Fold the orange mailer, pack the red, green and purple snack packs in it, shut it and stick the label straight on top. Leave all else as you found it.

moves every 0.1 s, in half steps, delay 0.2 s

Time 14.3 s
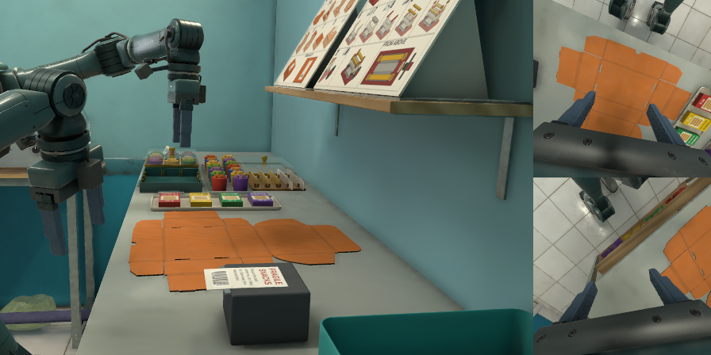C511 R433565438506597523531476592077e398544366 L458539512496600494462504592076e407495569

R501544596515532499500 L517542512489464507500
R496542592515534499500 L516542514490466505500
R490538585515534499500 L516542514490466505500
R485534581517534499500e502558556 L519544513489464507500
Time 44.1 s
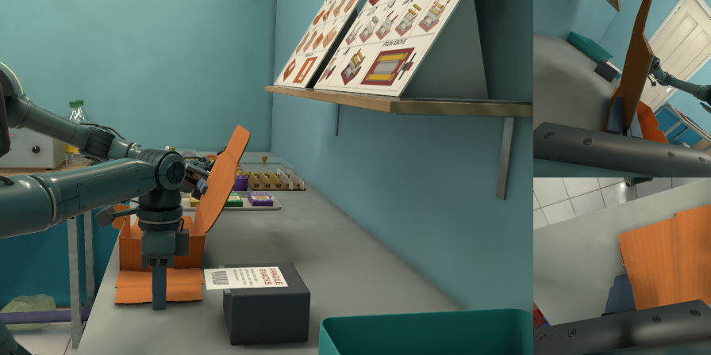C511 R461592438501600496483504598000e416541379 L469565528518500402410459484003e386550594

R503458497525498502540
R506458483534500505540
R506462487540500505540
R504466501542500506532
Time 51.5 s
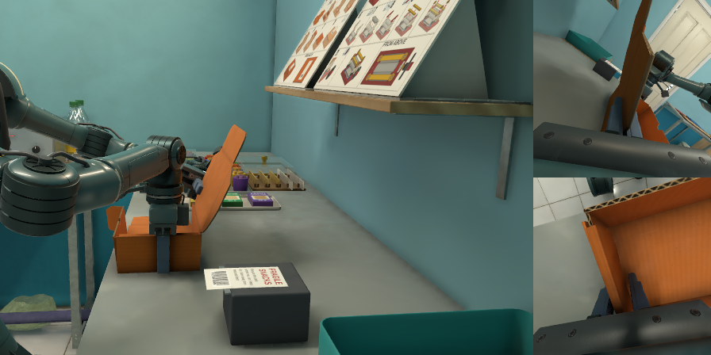C511 R455591476500600500482500598023e431540404 L467565528518501402410459484003e384550596

R502424501
R502406501
R499410502e513446505
R499444504e510450501
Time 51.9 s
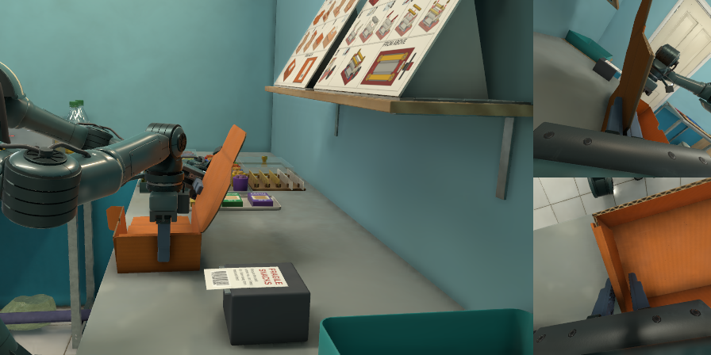C511 R455583476500600500482500598023e432537404 L467565528518501402410459484003e384550595

R499480502e504472499
R501500503e502490501
hold
hold
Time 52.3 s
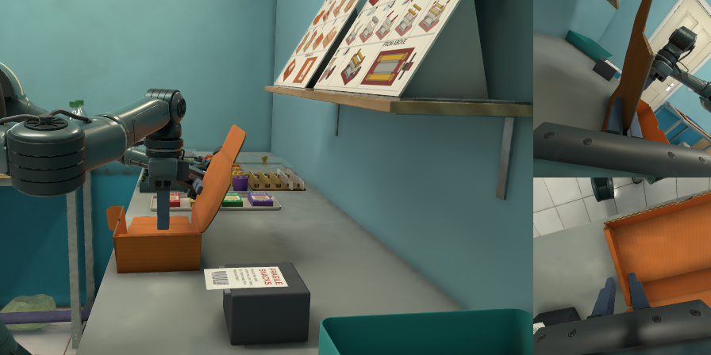C511 R454571476500600500482500598023e434528405 L467565528518501402410459484003e384550596

R500502500500500500477
hold
hold
hold
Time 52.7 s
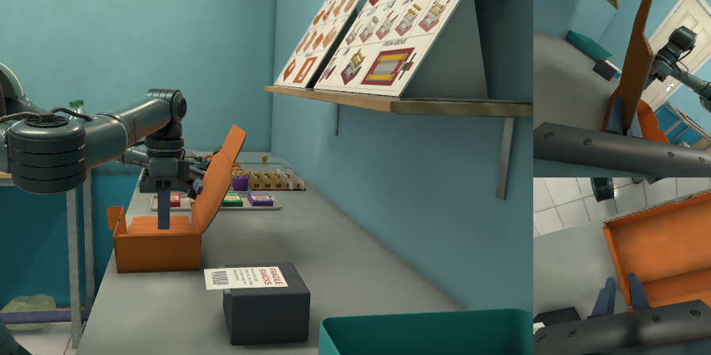C511 R455571476500600500482500598018e434528405 L467565528518501402410459484003e384551596

hold
hold
R502502501
R502512501
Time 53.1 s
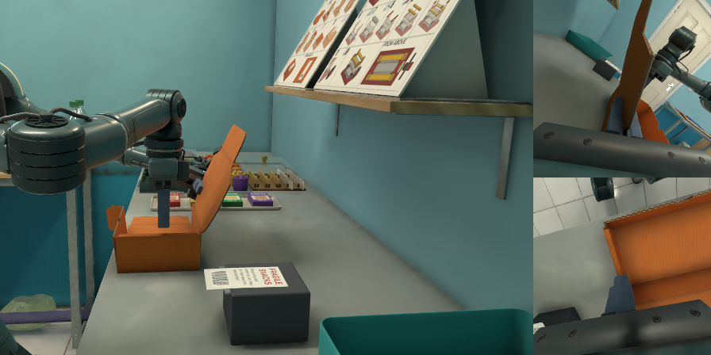C511 R455571476500600500482500598000e434528405 L467565528518501402410459484003e384551596

R500524500
R500534500
R500536500
R502532501
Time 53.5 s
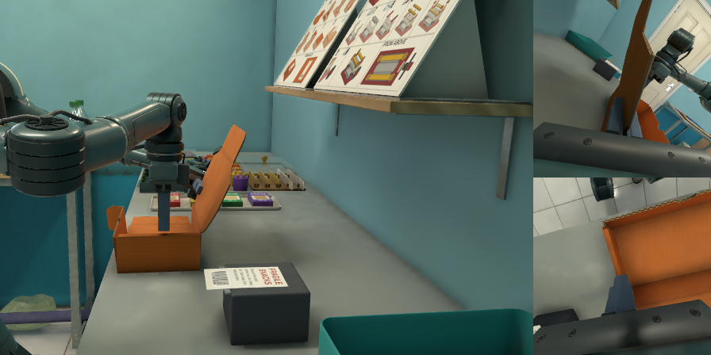C511 R455573476500600500483500598000e434529404 L467565528518501402410459484003e384551596

R501532498
R501528498
R501524498
R501522498
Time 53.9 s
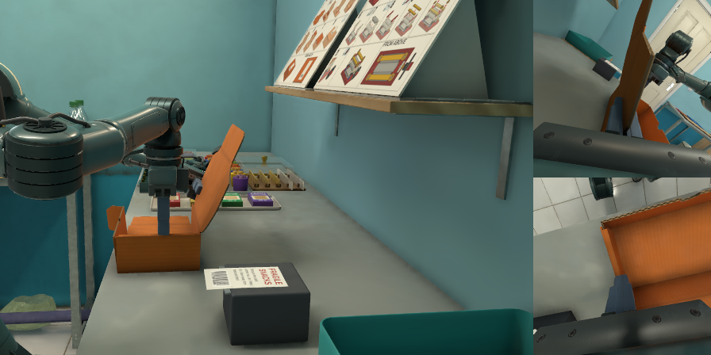C511 R454574477501600500482500598000e433529404 L466565528518501402410459483003e384551595

hold
hold
hold
L499508502
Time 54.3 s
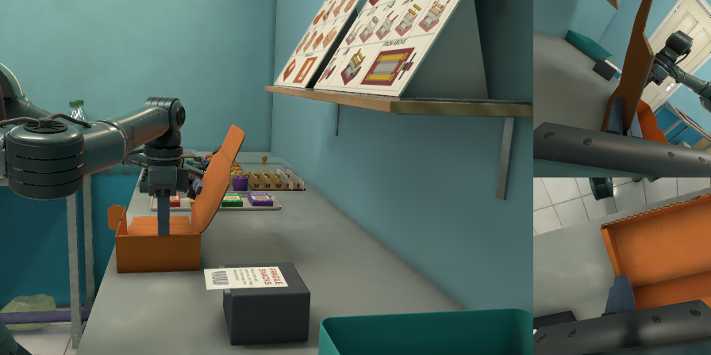C511 R454574477501600500482500598000e433529404 L466565528518501402410459484003e384551596

L499500502502500505523
hold
L501500503
hold
hold
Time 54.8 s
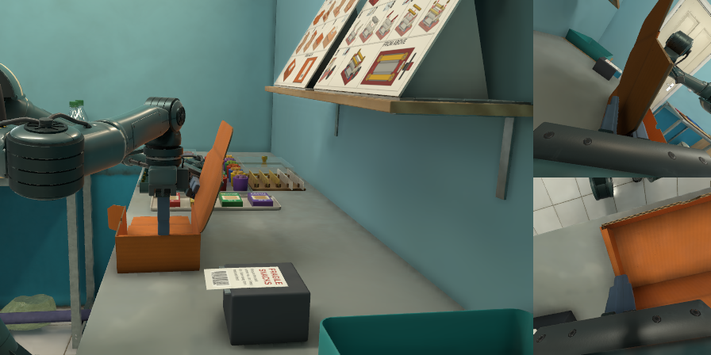C511 R454574477501600500482500598000e433529404 L466565528518502402411458483022e384550596

hold
L502502507500500500540
L495500540500500500540
L488500578500500500540
L485500599500500500540
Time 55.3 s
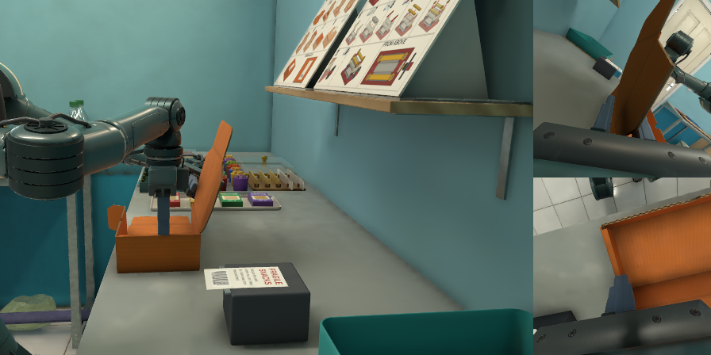C511 R454574477501600500482500598000e433529404 L466565529517502402411458483030e383550597

L485502594502500501532
L486508561515504499500
L487518525529508495500
L489522507538510494500
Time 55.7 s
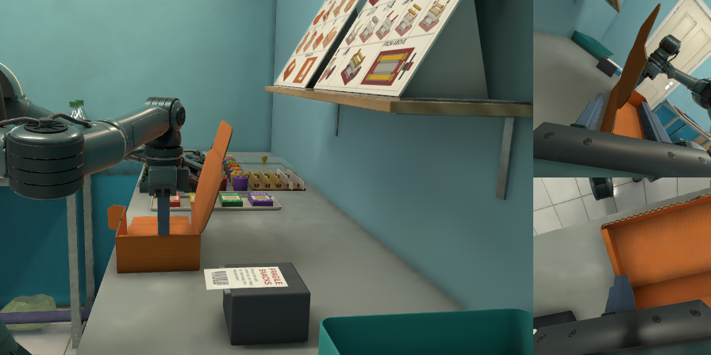C511 R454574477501600500482500598000e433529404 L463565546518503402411458483061e379548601

L490522505540508495500
L489522507538508494500e497462516
L489522507538508494500
L489522509538508494500
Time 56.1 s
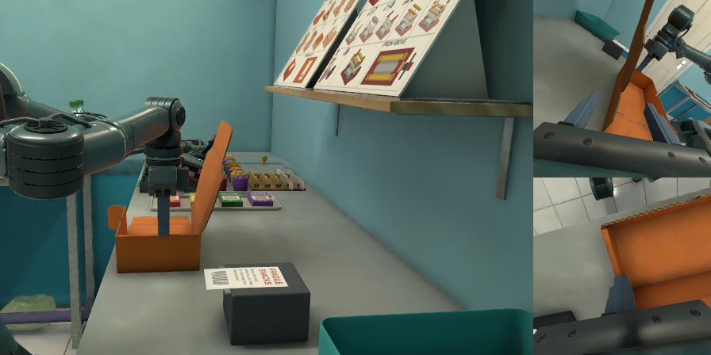C511 R454574477501600500482500598000e433529404 L460569550512529405408468478075e378540605

L489522509538508494500
L488522511538508494500
L490520511540508495500
L490520509539508496500
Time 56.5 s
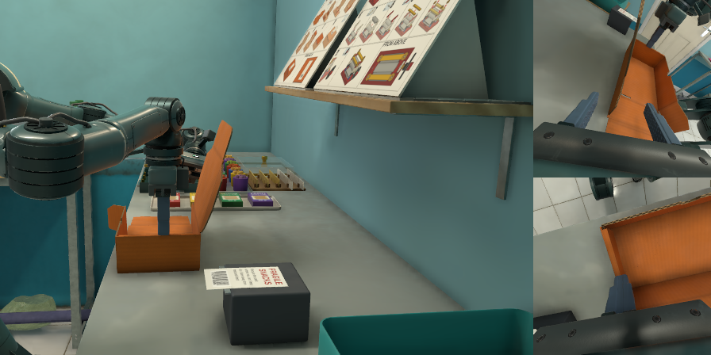C511 R454574477501600500482500598000e433529404 L457573552509553416405479476075e377534607

L490520509537508496500
L490520509538510494500
L491520508538510494500
L493522502538508494500
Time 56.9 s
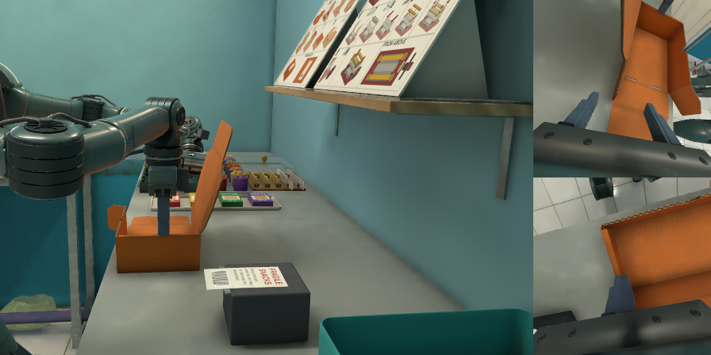C511 R454574477501600500482500598000e433529404 L454577554507574433403489477075e377529608

L494526494535508495500
L499532466527506496500
L501536441515504499500
L481528439
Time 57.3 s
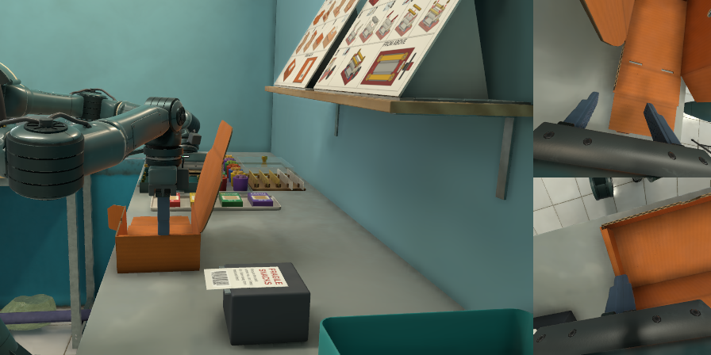C511 R454574477501600500482500598000e433529404 L452581553507589455402499482075e380526607

L457516452e492496506
L445506458
L447502450
L462502438
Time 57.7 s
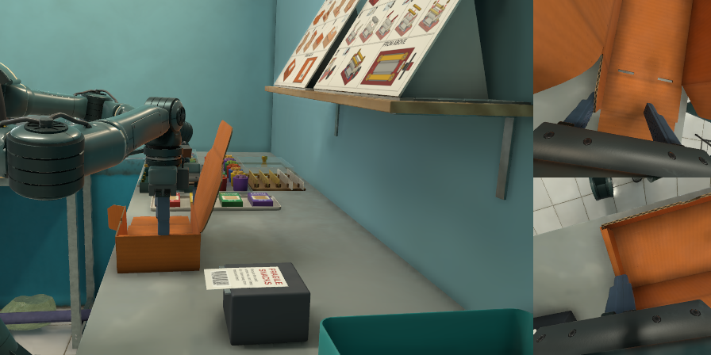C511 R454574477501600500482500598000e433529404 L447586542507591459402500482075e380526607

L481502432
L507502429
L529502434500500500500
L543502447
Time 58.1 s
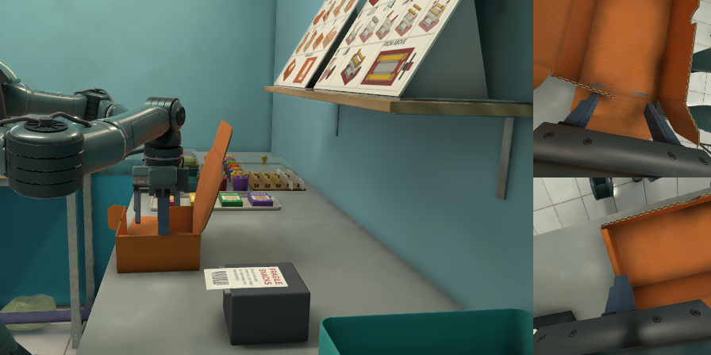C511 R454574477501600500482500598000e433529404 L440586531507591459402500482075e382526606

L544500469
L516500520
L481500569498500499460
L461500601500500500460
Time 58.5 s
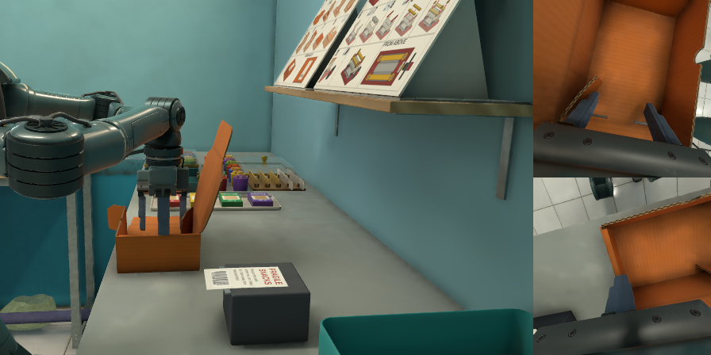C511 R454574477501600500482500598000e433529404 L447586520507591459402500482075e392527598

L461498603500500500460e419486557
L459496596499500502460
L448496584498500506462
L426498544499500510500
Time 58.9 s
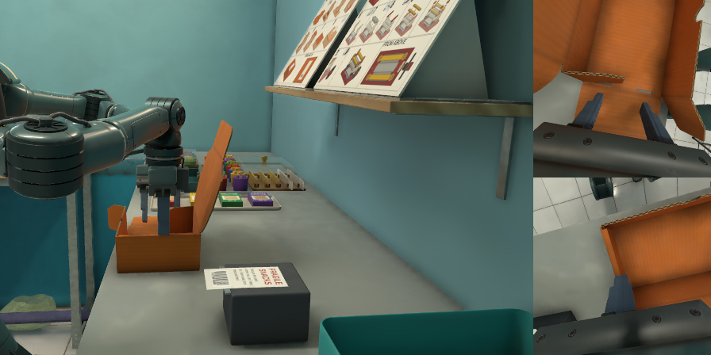C511 R454574477501600500482500598000e433529404 L440586540508591458402501482052e374525610

L405502506497500514500
L394506483497500516500
L391506478495500515500
L392504476495500515500
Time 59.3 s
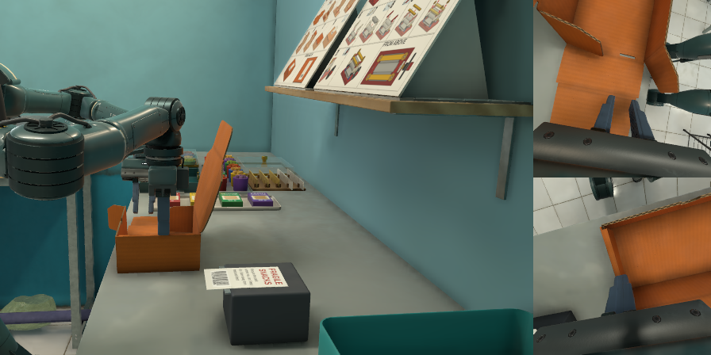C511 R454574477501600500482500598000e433529404 L423585548502590457402493482019e360525616

L400504477497500514500
L437502485499500510500
hold
L501502498
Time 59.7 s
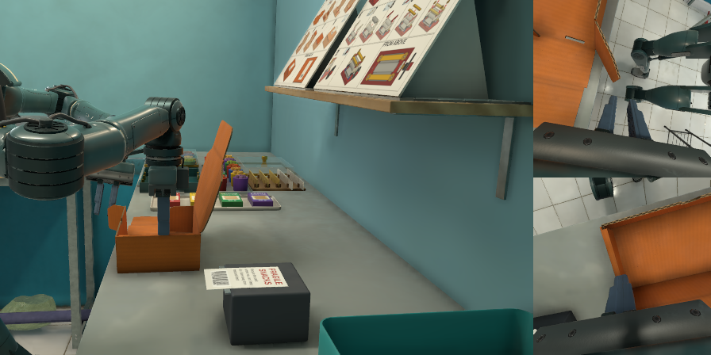C511 R454574477501600500482500598000e433529404 L403586543494589455403485482019e351524618

hold
L504502493e508492501
L510504457
L520506424
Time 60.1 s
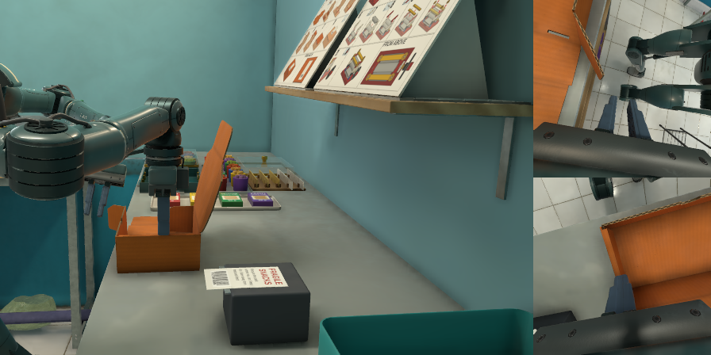C511 R454574477501600500482500598000e433529404 L400586542493589454403483482019e350524618

L541508442
L561504487
L570502518
L569502526501500498522
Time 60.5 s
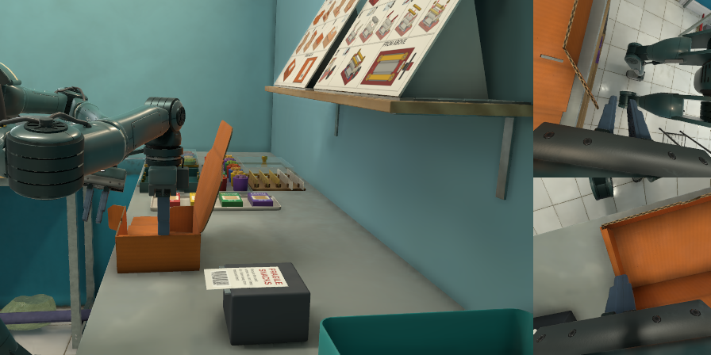C511 R454574477501600500482500598000e433529404 L404587532492589455403482482019e362526615

L563502519514502496500
L554504510527504494536
L547504491535504491500
L543504474535502491500e581478454
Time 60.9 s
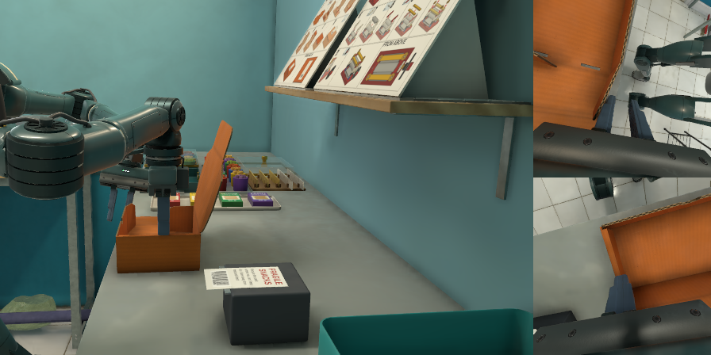C511 R454574477501600500482500598000e433529404 L418587536493590457403484482028e369526612

L539504454525502494500e581484447
L535502442514500496500
L516502434507500498500
L499500430
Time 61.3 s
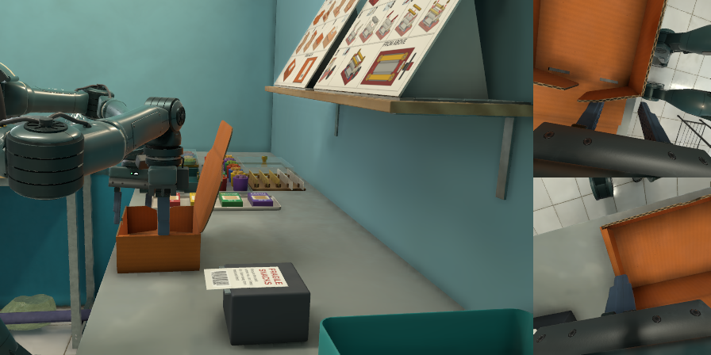C511 R454574477501600500482500598000e433529404 L427588529497598480402494482055e389523601

L481502439
L474502457
L496500511
L526500566
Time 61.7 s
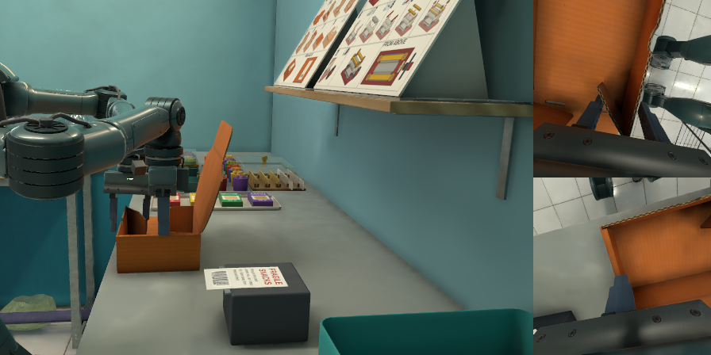C511 R454574477501600500482500598000e433529404 L427588517498598482402495481055e395523594

L528498596498504499500
L513496597500512500460
L504494575501524498460
L506496551501532496460
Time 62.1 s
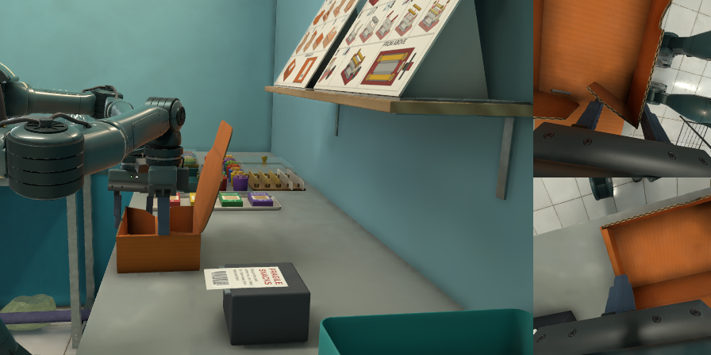C511 R454574477501600500482500598000e433529404 L428587529498598482401495484054e386523603

L510498533504536495460
L510498527504538495500
L509498524504538495500e497486503
L507498522502538494500e497486501
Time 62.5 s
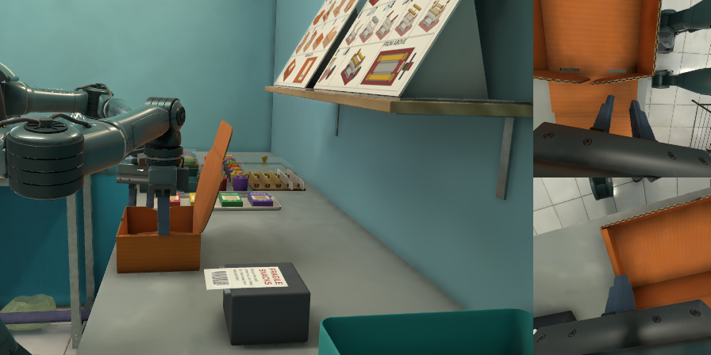C511 R454574477501600500482500598000e433529404 L429586539497599483400498503022e383522605

L507498522501538496500e494492504
L509498522503538497500e497500501
L509498522504538495500
L509498522502538494500
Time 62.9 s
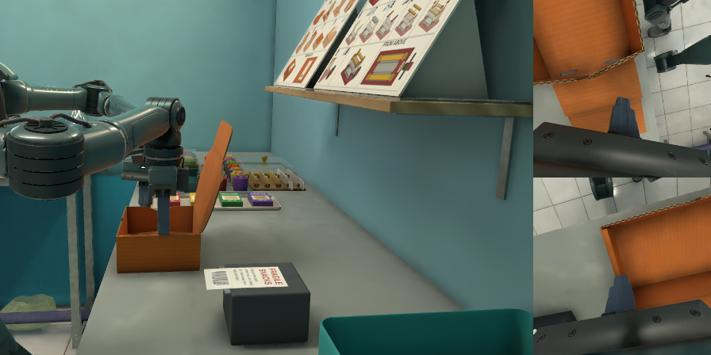C511 R454574477501600500482500598000e433529404 L431585544497599486406502534000e381520606

L509500522501538496500
L509498522503538497500
L509496522504538495500
L509496522502538494500
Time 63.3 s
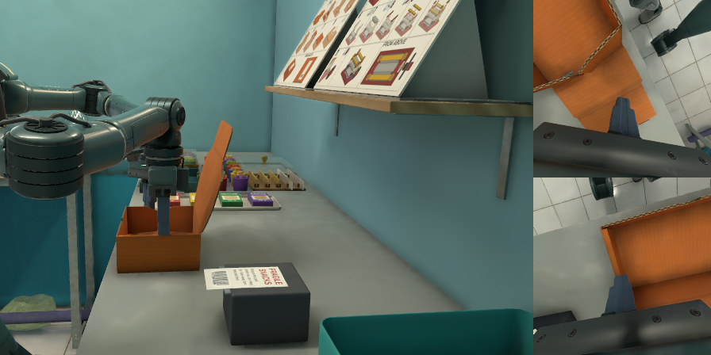C511 R454574477501600500482500598000e433529404 L432585549497599489419504558000e380520607

L510498520502538494500
L510498520502538494500
L509498522504538495500
L509498524503538497500
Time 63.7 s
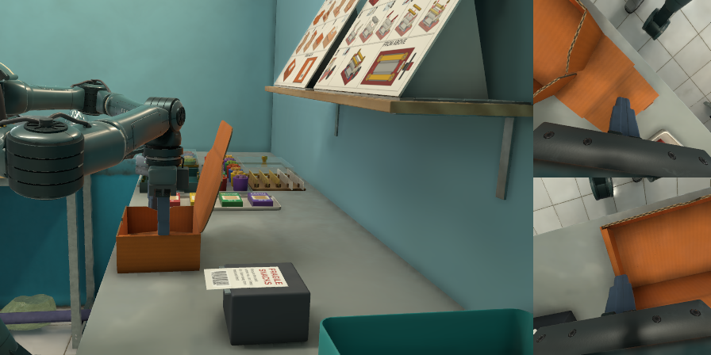C511 R454574477501600500482500598000e433529404 L434584553498600491438506579000e379520608

L509500524503538497500
L508502526503538497500
L507506536506536496500
L503514546510534497500
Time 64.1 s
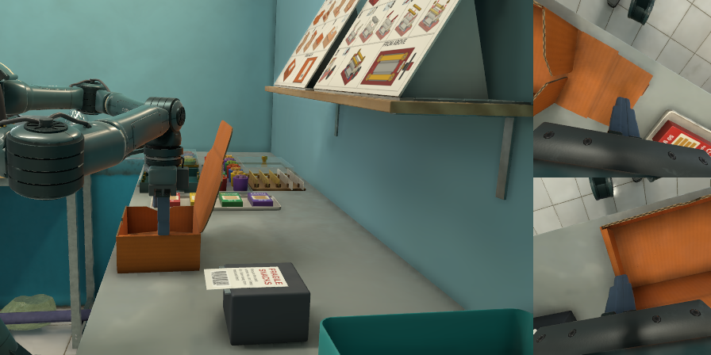C511 R454574477501600500482500598000e433529404 L435583558499600494463506593000e377520609

L500528551513522500500e487496508
L495540545512508502500
L497544528508500503500
L499538510504500501500
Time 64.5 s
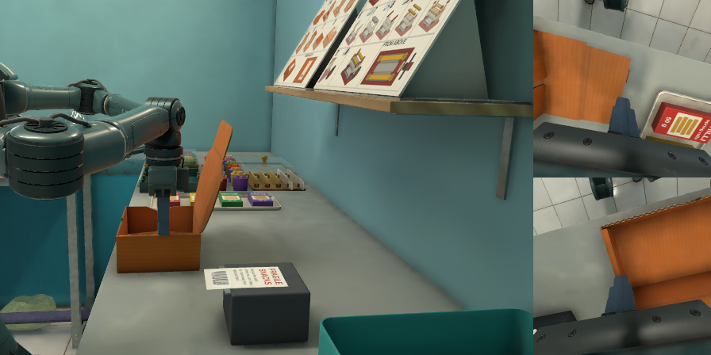C511 R454574477501600500482500598000e433529404 L436586567500600499481501598000e375520610

L502524501
hold
hold
L504510489
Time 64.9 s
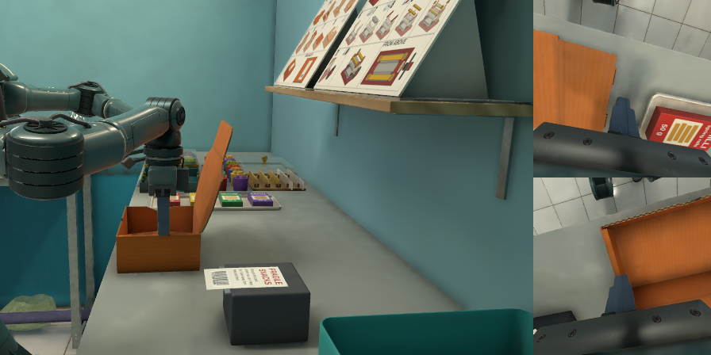C511 R454574477501600500482500598000e433529404 L435592570500600503482497598000e375521610

L505508479
L508506469
L509504467498500499540
L507490475494500500540
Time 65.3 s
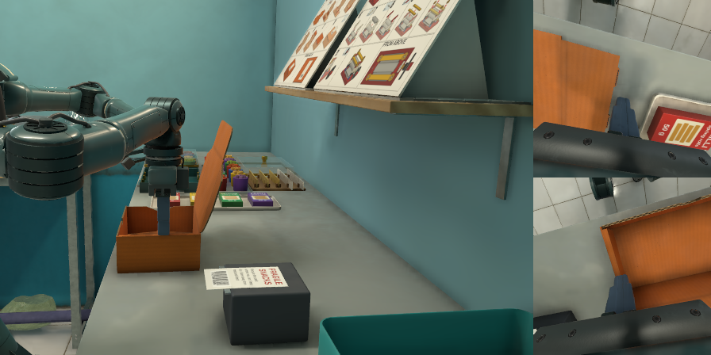C511 R454574477501600500482500598000e433529404 L435592568499600504482496598000e377521609

L505476485486500497540
R499522504 L502462501475502493540
L500456513465502492540
L499460508460500493540
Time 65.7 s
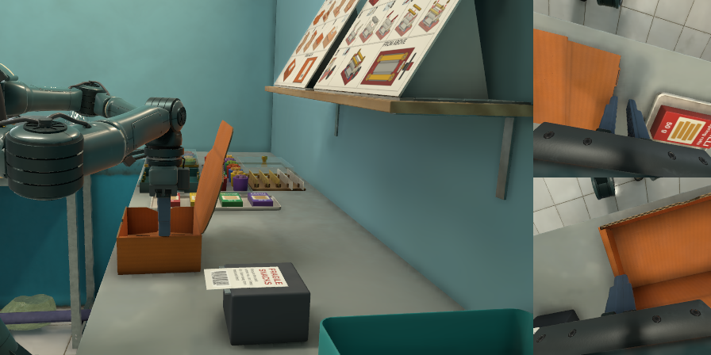C511 R455574476501600499483501599000e433529404 L436588568500600497481503598027e374520611

L501466496460500493533
L505474479460500493500
L507480467458500492500
L510488459458500492500
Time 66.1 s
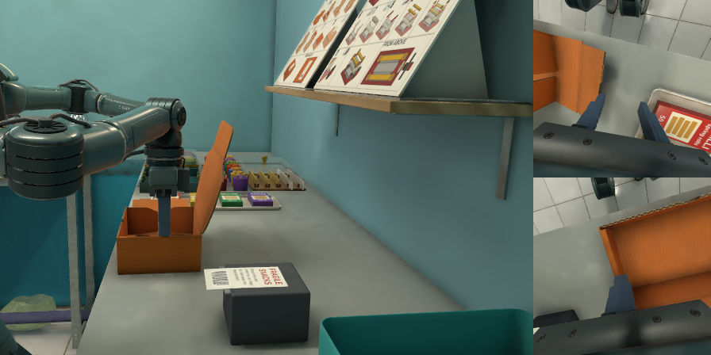C511 R455574476501600499483501599000e433529404 L436580568506595470482530594063e364521615

L509494456460502493500
L509500455460502493500
L509504455460500495500
L511508455462500493500
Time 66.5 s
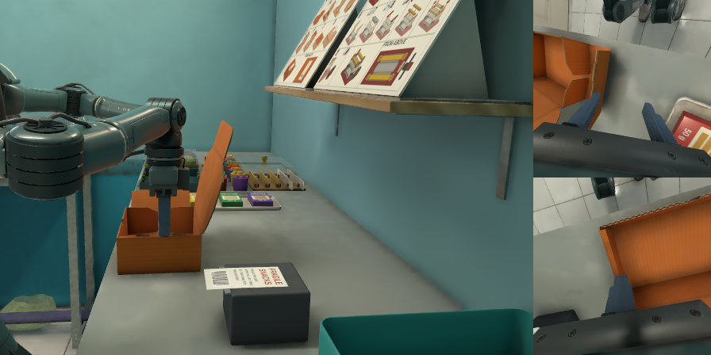C511 R455574476501600499483501599000e433529404 L437578561510584447485554583069e361523616

L510512451462500493500
L513514443466500495500e511524493
L512512439472500495500
L513502437484500497500
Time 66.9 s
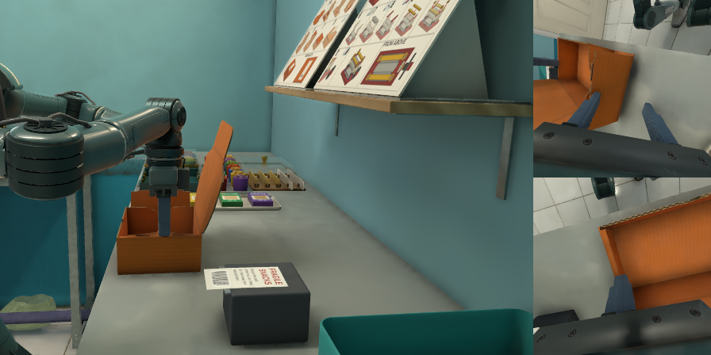C511 R455574476501600499483501599000e433529404 L439580549514564424488577562070e361530615

L511494443494500500495
L511478449502502501500
L510472457506500500500
L512472445508502501500
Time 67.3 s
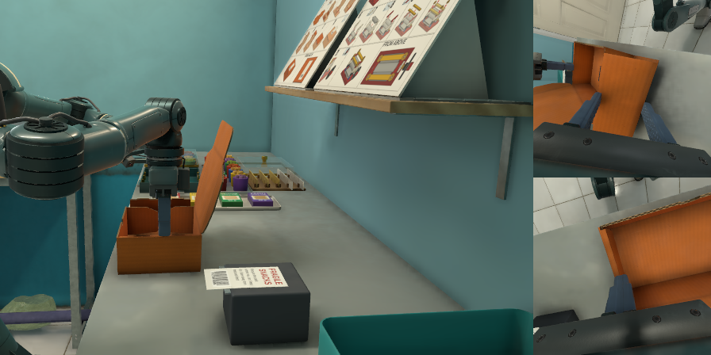C511 R455574476501600499483502599000e433529404 L441580540515558420489581557066e365532613

L512480441508502503500
L510496453506502502500
L505514472
hold
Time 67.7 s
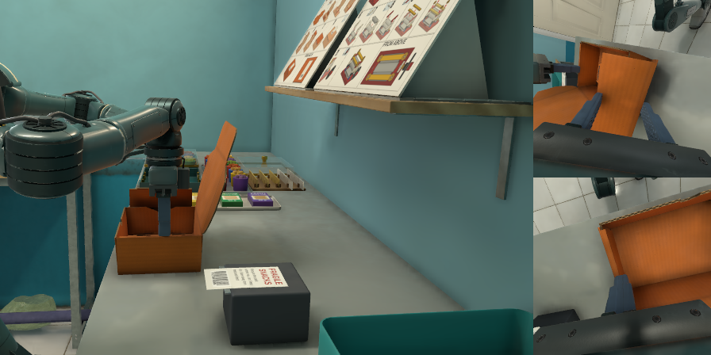C511 R455574476502600499483502599000e433529404 L442571532514565425488576564064e370528612

hold
L505520472502500501500e520498490
L509518456509502503506
L508526458521502505500
